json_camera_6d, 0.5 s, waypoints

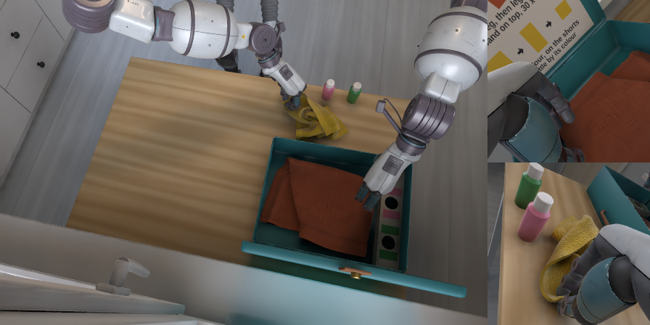R 148 -209 1252, 4 38 92, 72 63 -29, 0, tips 21 46 154, 32 65 156, 6 66 154. L 330 67 1003, 5 38 92, 53 -79 30, 39, tips 21 -28 153, 30 -88 154, 6 -88 154. Camera 1873, -4 -37 -93
{"right": {"position": [0.148, -0.209, 1.252], "rotation": [0.695, -0.676, 0.245, 0.718, 0.632, -0.291], "gripper": 0.000, "thumb": [0.021, 0.046, 0.154], "index": [0.032, 0.065, 0.156], "middle": [0.006, 0.066, 0.154]}, "left": {"position": [0.330, 0.067, 1.003], "rotation": [-0.846, -0.477, 0.239, 0.531, -0.792, 0.301], "gripper": 0.039, "thumb": [0.021, -0.028, 0.153], "index": [0.030, -0.088, 0.154], "middle": [0.006, -0.088, 0.154]}}

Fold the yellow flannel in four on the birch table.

{"right": {"position": [0.143, -0.213, 1.237], "rotation": [0.701, -0.671, 0.243, 0.712, 0.638, -0.293], "gripper": 0.000, "thumb": [0.026, 0.084, 0.137], "index": [0.028, 0.039, 0.144], "middle": [0.007, 0.055, 0.148]}, "left": {"position": [0.330, 0.067, 1.003], "rotation": [-0.846, -0.476, 0.239, 0.531, -0.792, 0.301], "gripper": 0.039, "thumb": [0.021, -0.028, 0.153], "index": [0.029, -0.088, 0.154], "middle": [0.005, -0.088, 0.154]}}
